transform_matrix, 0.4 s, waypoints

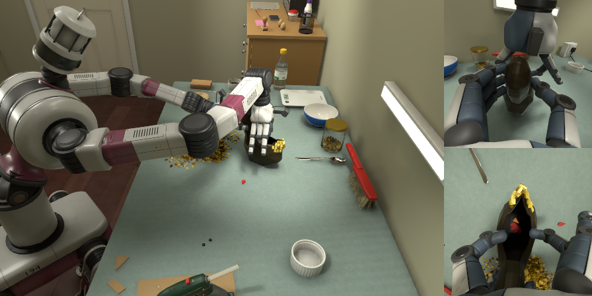R 787 -432 111, 8 -18 -98, -91 -41 0, 34, tips 0 -27 128, 23 98 133, 0 25 130, -23 98 133. L 770 -350 151, 38 -92 -11, -92 -39 -1, 40, tips 0 31 145, 23 -26 146, 0 -27 147, -23 -27 146. Camera 20 -1050 791, 53 60 -60, 75 -66 1
right matrix: 0.399 -0.913 0.081 0.787 -0.895 -0.407 -0.183 -0.432 0.200 0.001 -0.980 0.111; gripper: 0.034; thumb: 0.000 -0.027 0.128; index: 0.023 0.098 0.133; middle: 0.000 0.025 0.130; ring: -0.023 0.098 0.133
left matrix: 0.037 -0.923 0.384 0.770 -0.102 -0.386 -0.917 -0.350 0.994 -0.005 -0.108 0.151; gripper: 0.040; thumb: 0.000 0.031 0.145; index: 0.023 -0.026 0.146; middle: 0.000 -0.027 0.147; ring: -0.023 -0.027 0.146

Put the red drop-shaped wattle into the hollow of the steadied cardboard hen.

right matrix: 0.501 -0.861 0.092 0.758 -0.843 -0.509 -0.172 -0.450 0.195 0.008 -0.981 0.134; gripper: 0.035; thumb: 0.000 -0.027 0.129; index: 0.023 0.103 0.130; middle: 0.000 0.026 0.131; ring: -0.023 0.102 0.130
left matrix: 0.037 -0.923 0.384 0.770 -0.101 -0.386 -0.917 -0.350 0.994 -0.005 -0.107 0.151; gripper: 0.025; thumb: 0.000 0.025 0.143; index: 0.023 -0.024 0.146; middle: 0.000 -0.024 0.146; ring: -0.023 -0.023 0.146
